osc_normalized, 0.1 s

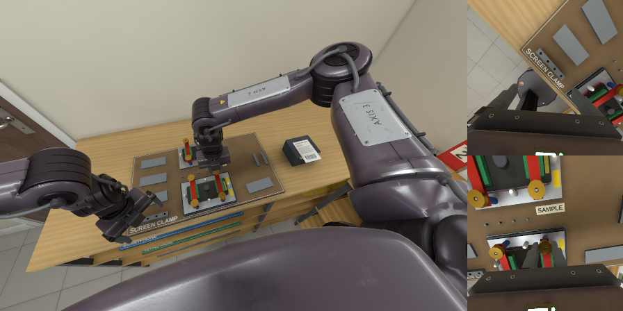R 450 -39 80, 0 0 -100, -4 -100 0, 25. L 317 211 118, 0 0 -100, 68 -74 0, 110. Base. Camera 128 -18 621, 57 -16 -81, -27 -96 0

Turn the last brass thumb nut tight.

[0.000, 0.000, 0.000, 0.000, 0.000, -0.326, 1.00, 0.000, 0.000, 0.000, 0.000, 0.000, 0.000, -1.00, 0.000, 0.000, 0.000]
